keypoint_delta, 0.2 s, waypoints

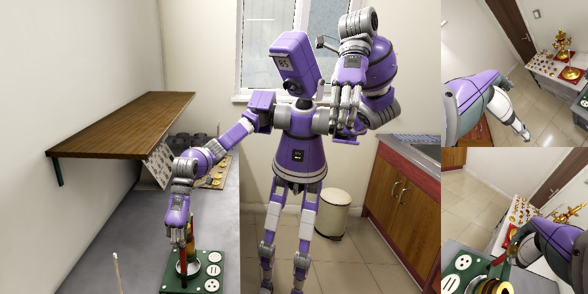R -116 572 638, 0 100 0, -19 0 -98, 20, tips 15 30 124, 24 64 125, 7 66 125, -10 41 63. L 269 163 587, 0 100 0, 39 0 92, 96, tips 15 12 123, 21 -106 124, 4 -106 125, -13 -107 122. Base. Camera 783, 0 38 93, 100 0 0

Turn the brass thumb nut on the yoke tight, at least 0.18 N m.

R499500499503500484497500518t503527490i498488496m499485494r500500497 L500500499
